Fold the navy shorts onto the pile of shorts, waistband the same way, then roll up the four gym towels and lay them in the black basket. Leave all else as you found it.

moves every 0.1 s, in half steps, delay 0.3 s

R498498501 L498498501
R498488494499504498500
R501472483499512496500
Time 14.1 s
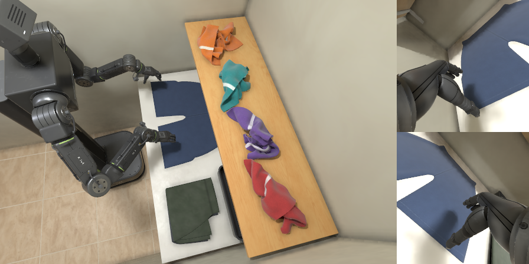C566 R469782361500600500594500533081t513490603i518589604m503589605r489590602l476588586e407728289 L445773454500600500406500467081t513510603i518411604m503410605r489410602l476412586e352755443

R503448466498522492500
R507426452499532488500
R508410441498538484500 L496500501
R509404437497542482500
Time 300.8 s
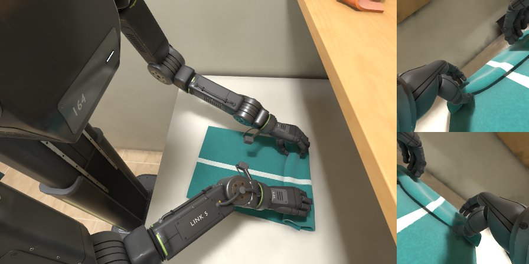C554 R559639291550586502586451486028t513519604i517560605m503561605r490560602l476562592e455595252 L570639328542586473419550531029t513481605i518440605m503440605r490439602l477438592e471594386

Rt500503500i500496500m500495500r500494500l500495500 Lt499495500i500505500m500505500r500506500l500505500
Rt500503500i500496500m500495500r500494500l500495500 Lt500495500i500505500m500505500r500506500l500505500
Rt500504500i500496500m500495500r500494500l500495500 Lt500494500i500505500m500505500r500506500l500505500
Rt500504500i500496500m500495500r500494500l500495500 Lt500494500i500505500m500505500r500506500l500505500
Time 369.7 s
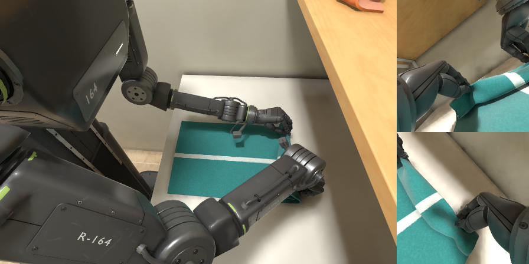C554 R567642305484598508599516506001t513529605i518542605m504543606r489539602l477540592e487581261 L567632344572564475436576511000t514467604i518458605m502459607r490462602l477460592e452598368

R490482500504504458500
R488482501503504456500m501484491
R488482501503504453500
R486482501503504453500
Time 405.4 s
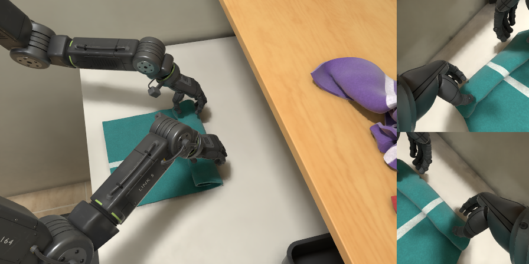C554 R512696374495600507591502541035t513515604i518563605m503563605r489564602l476565591e448656300 L502696411499600491401498489036t513485604i517437606m503436605r490436602l476435592e406657427

R516498504 L515498502 B494500500
L511498503 B495500500
R507498502
hold
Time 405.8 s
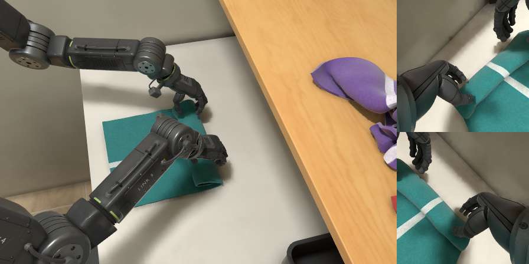C554 R513697374495600507591502541035t513515604i518563605m503563605r489564602l476565591e447654301 L503696411499600491401498489036t513485604i517437606m503436605r490436602l476435592e406656425

hold
hold
hold
hold
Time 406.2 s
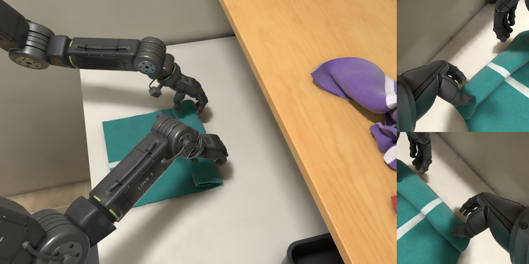C554 R513696374495600507591502541035t513515604i518563605m503563605r489564602l476565591e447654302 L503696411499600491401498489036t513485604i517437606m503436605r490436602l476435592e406656425

R504498501499500504500t500499500i500501500m500501500r500501500l500501500 L504498501499500504500i500499499r500499500l500499500
R511500503496498509500 L515500502499500511500
R520504507492498518500e544470526 L526504506499502519500i500499500
R524510506487498524500e557458531 L531510507498502525500
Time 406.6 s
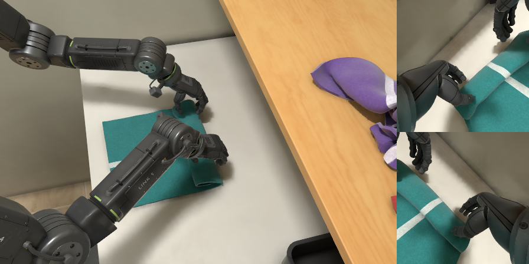C554 R513696374495600507591502541035t513515604i518563605m503563605r489564602l476566591e447654302 L503696411499600491401498489036t513485604i517437606m503436605r490436602l476435592e406656425

R520518505487498524500e553458532 L526518506497502528500
R513524503491498521500 L515524502498502523500
R506528500 L506530500
R501532498 L500532498
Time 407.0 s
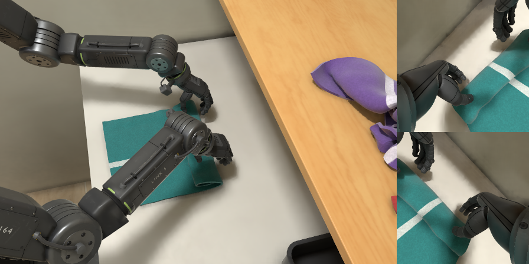C554 R516698375485599503590513542037t513515604i518564605m503564605r489565602l476566591e452650305 L507698412488599490401487490036t513485604i517436606m503436605r490436602l476434592e413653425

R498532499 L498532499
R498530499 L498530499
R498526499 L498526499
R500520498 L498520499t500501500
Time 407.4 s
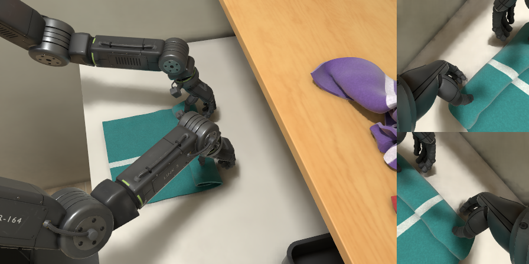C554 R517703375478597500588521542037t513515604i518564605m503564605r489565602l476566591e456646309 L508703412480597489403479491036t513485604i517436606m503436605r490436602l476434592e419651423

L498512499
hold
Rt500501501 Lt501501500
Rt500502501
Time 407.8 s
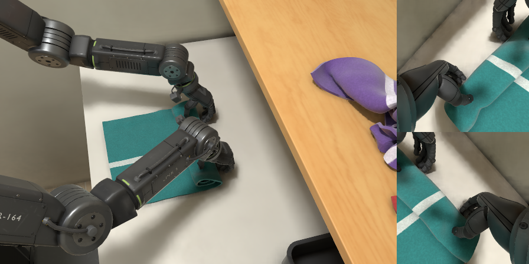C554 R517707375478597500588521542038t513514604i518564605m503564605r489565602l476566591e456646310 L508707413480597489403479491037t512485604i517436606m503436605r490436602l476434592e419651422

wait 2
Rt500506500i500495500m500495500r500495500l501494500 Lt501496501i500506500m500505500r500505500l500505500
hold
Rt500506499i500495500m500495500r500495500l500494500 Lt500496500i500506499m500505500r500505500l501505500
R498504499t500502499i500495500m500495500r500495500l500495500 Lt501495500i500506500m500505500r500505500l501505500
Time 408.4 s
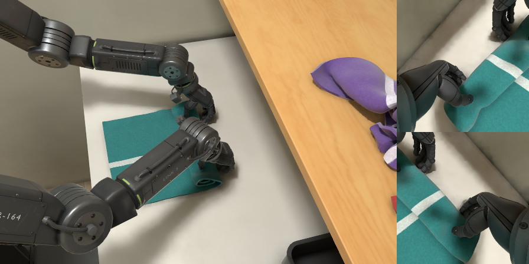C554 R517707375477597499588521542037t513514605i518564605m503564605r489565602l476566592e456646311 L508707413480597489403479491037t512485604i517436606m503436605r490436602l476434592e420651422

Ri500495500m500495500r500495500l500495500 Lt501495500i500505500m500505500r500505500l500505500
Rt500501500i500495500m500495500r500495500l500495500 Li500505500m500505500r500505500l500505500
Rt500501500i500494500m500495500r500495500l500495500 Lt501499500i500506500m500505500r500505500l500505500
Ri500494500m500495500r500495500l500495500 Li500506500m500505500r500505500l500505500
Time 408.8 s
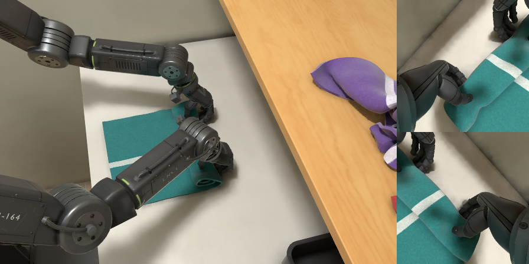C554 R517707375477597499588521542030t513514605i518558605m503557605r489558602l477558592e456646311 L508707412480597489403479491028t512484605i517444605m503443605r490443602l477441592e420651422

Ri500493500m500494500r500495500l500495500 Li500506500m500505500r500505500l500505500
R498504499i500493500m500494500r500495500l500495500 Li500506500m500505500r500505500l500505500
Ri500492499m500494499r500495500l500495500 L498504499i500507500m500505500r500505500l500505500
Ri500491499m500493499r500495500l500495500 Li500507499m500506500r500505500l500505500
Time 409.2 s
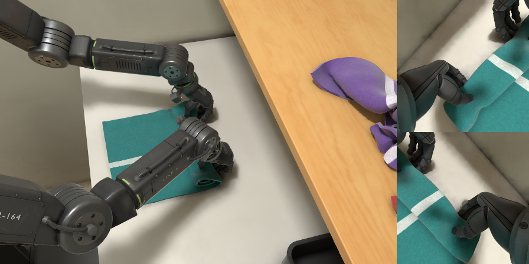C554 R517707375478597500588521542027t513513605i518553606m503552606r489552602l477552592e456646311 L508707413480597489403479491023t512485605i518450606m503449605r490449602l477448592e420651422

Ri500492499m500494500r500495500l500495500 Li500508498m500506500r500505500l500505500
Ri500492498m500495500r500495500l500495500 Li500507498m500506500r500506500l500505500
Ri499493498m500495500r500495500l501495500 Lm500506499r500506500l500505500
Rt500513499m500498499r500495500 Lt501485498i499506498m500503499l501504500
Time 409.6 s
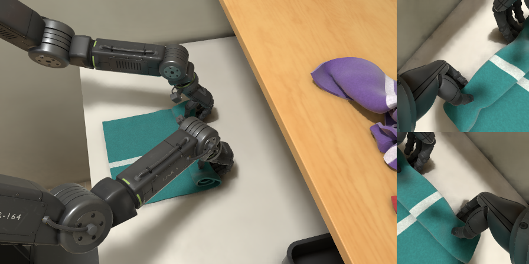C554 R517707375478597500588520542021t513512605i518546606m503545605r489546602l476546592e456646311 L508707413480597489403479491018t512486605i518456606m503455606r490455602l476454592e420651422

Rt502530492i498488494m501494496 Lt502468491i498514494m501506496
Rt504544482i497480489m501490494l500499500 Lt505454480i497522488m501510494
Rt505545478i497479487m501488494 Lt506453476i497524486m501512493
R500502498501500496500 L498502500501500496500i497523486
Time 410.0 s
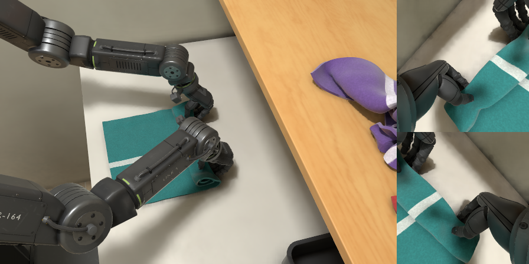C554 R517707375477597499588521542013t513514605i518539604m503540605r489540602l477541592e456646311 L508707412480597489403479491012t513484605i518459605m503460605r490461603l477459592e420651422

R498498499505502488500t505541478m501487493 L496498501501500487500t506456476m501513493
R495492497509502477500t505542477 L494494500502498477500t506455476
R495488495514504467500t505542477 L492486500504498466500m501514492r500502499
R493482496517504463500t505542477i497480487 L489482499504496460500t507455476
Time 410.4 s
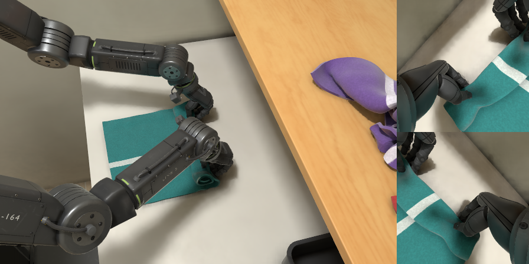C554 R517707375478598500589520542002t514523604i517536603m504539605r489539602l477540592e456646311 L508706412481598489402480491006t512479604i518460605m504460605r489460603l477460592e420651422

R490480494519504460500 L487478499505496455500
R488478495520504458500m502486492 L487478497505496453500
R486476493520504456500 L485476498506496451500
R484474494520504456500 L483474496506496451500
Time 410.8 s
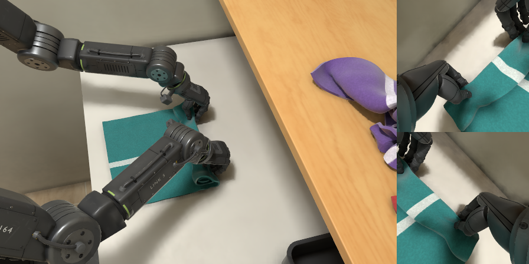C554 R517705375495600507591502541001t514524604i517537604m503540606r489539602l477540592e451651305 L507704412498600491401497490005t512477604i518459605m504460606r489460603l477460592e412654423

R482474494520504458500 L481474497507496453500
R480476493520504458500 L480476495505496453500
R480478493520504458500t505541477 L480476495505496453500
R477480491522504455500 L478480493504496451500
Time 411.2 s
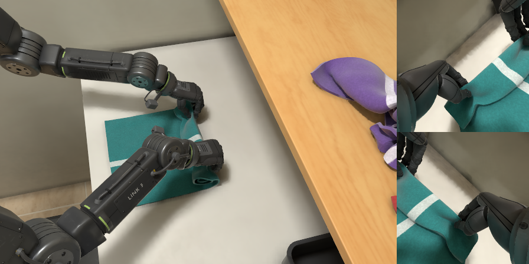C554 R516701375518597517589477538001t514525604i517538604m503539606r489539602l477540592e443656299 L506701412524597494403523488005t512476604i518459605m504459607r489460603l477460592e400658422

R475482492522504455500e410524512 L474480494506496451500
R470486489520506456500e406520522 L469486493507494453500t506458476
R466490488518506458500e401514533 L465492492505494455500
R460502487515504463500e413510530 L462498489504496460500
